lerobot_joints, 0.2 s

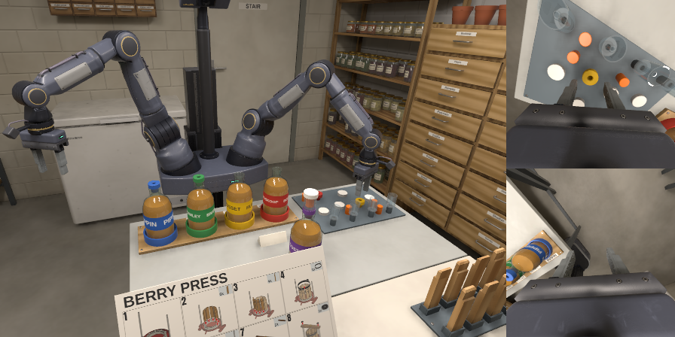R joints -18 9 -75 91 -2 70 -26, 280 -541 1032, 0 0 -100, -49 -87 0, 60. L joints 26 36 -25 87 1 45 -23, 399 533 825, 0 0 -100, 38 -92 0, 50. Torso joints 492. Base. Camera 1269 -271 1447, -84 32 -43, 34 94 2
{"right_j1.pos": -17.8, "right_j2.pos": 9.2, "right_j3.pos": -75.0, "right_j4.pos": 90.9, "right_j5.pos": -2.5, "right_j6.pos": 70.1, "right_j7.pos": -25.5, "right_grip.pos": 55, "left_j1.pos": 25.6, "left_j2.pos": 36.3, "left_j3.pos": -25.2, "left_j4.pos": 86.8, "left_j5.pos": 0.6, "left_j6.pos": 45.1, "left_j7.pos": -22.5, "left_grip.pos": 46, "t1.pos": 492.2, "forward.pos": 0.0, "left.pos": 0.0, "turn_left.pos": 0.0}

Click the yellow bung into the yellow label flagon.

{"right_j1.pos": -17.9, "right_j2.pos": 9.2, "right_j3.pos": -75.0, "right_j4.pos": 90.9, "right_j5.pos": -2.5, "right_j6.pos": 70.1, "right_j7.pos": -25.5, "right_grip.pos": 55, "left_j1.pos": 26.4, "left_j2.pos": 37.7, "left_j3.pos": -24.8, "left_j4.pos": 86.8, "left_j5.pos": 1.1, "left_j6.pos": 43.7, "left_j7.pos": -22.8, "left_grip.pos": 46, "t1.pos": 492.2, "forward.pos": 0.0, "left.pos": 0.0, "turn_left.pos": 0.0}
